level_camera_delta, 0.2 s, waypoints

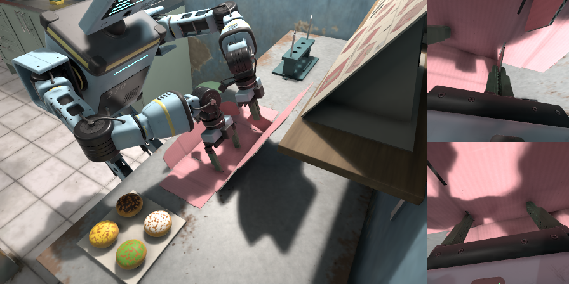R 26 641 633, 31 93 -19, 54 -1 84, 110. L 132 585 769, 31 94 -12, 45 -4 89, 3. Camera 657, -2 67 74, 100 3 0

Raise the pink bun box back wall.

R500521499501502502501 L482524508498494504499
